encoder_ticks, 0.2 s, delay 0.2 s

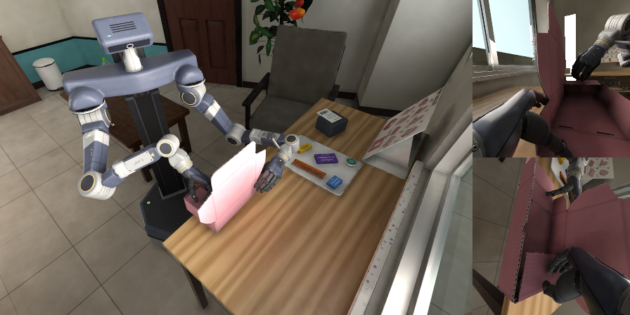R joints 6 71 -66 90 43 -83 -14, 520 63 875, 44 -30 -85, 28 94 -18, 20, tips 17 34 123, 21 64 123, 4 74 124, -12 82 122, -28 84 109. L joints 54 44 -22 56 92 -101 -48, 500 324 819, -4 -74 -67, -75 46 -47, 96, tips 20 13 122, 21 -101 126, 4 -106 125, -13 -107 121, -28 -104 102. Torso joints 445. Base. Camera 1073 -36 1621, -65 30 -70, 44 90 -2
2113,2851,1296,3069,2540,1102,1887,20,17,34,123,21,64,123,4,74,124,-12,82,122,-28,84,109,2659,2546,1798,2690,3092,895,1502,96,20,13,122,21,-101,126,4,-106,125,-13,-107,121,-28,-104,102,445,0,0,2048

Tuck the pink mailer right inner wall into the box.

2192,2815,1302,3070,2659,1241,1571,58,15,12,125,21,92,125,4,81,126,-12,82,122,-28,83,109,2657,2539,1801,2679,3096,894,1476,96,7,16,119,21,-93,127,4,-107,125,-13,-107,122,-28,-105,102,444,0,0,2048
